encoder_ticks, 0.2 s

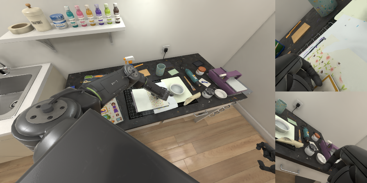R joints -50 52 42 130 70 -41 -9, 377 -380 234, 28 9 -95, 91 28 30, 22, tips 14 15 90, 14 63 92, 6 37 62, -8 34 55, -18 33 50. L joints 70 11 -122 63 47 -67 127, 568 127 11, 1 0 -100, -69 -72 -1, 4, tips 14 -27 88, 16 -50 89, 5 -36 60, -8 -34 53, -17 -33 49. Torso joints 794. Base. Head 31 54. Camera 113 36 694, 50 31 -81, 52 -85 0
1481,2639,2522,3528,2847,1587,1946,22,14,15,90,14,63,92,6,37,62,-8,34,55,-18,33,50,2848,2171,657,2769,2585,1285,3498,4,14,-27,88,16,-50,89,5,-36,60,-8,-34,53,-17,-33,49,794,0,0,2048,2406,2667

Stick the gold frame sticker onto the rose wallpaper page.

1482,2641,2522,3527,2847,1586,1948,23,14,15,90,14,63,92,6,37,62,-8,34,55,-18,33,50,2843,2167,657,2761,2585,1288,3496,3,15,-28,88,16,-51,89,5,-36,58,-9,-34,52,-17,-33,47,794,0,0,2048,2405,2667
